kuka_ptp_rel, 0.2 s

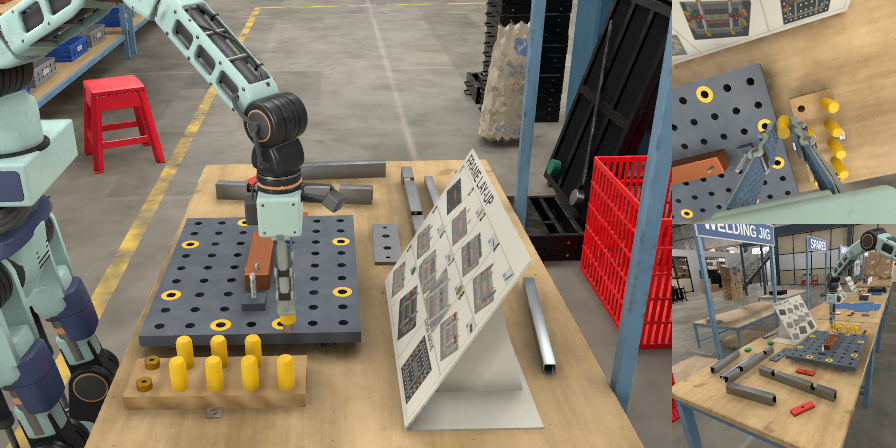R joints 25 56 -12 71 13 54 -40, 556 -329 939, 1 0 -100, 0 -100 0, 23. Torso joints 451. Base. Camera 634 -1331 1523, 0 91 -42, 100 -1 -2

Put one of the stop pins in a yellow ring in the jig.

PTP_REL {A1 -5.19, A2 -4.65, A3 -0.95, A4 7.85, A5 0.78, A6 -2.95, A7 2.70}
GRIP(11.6)
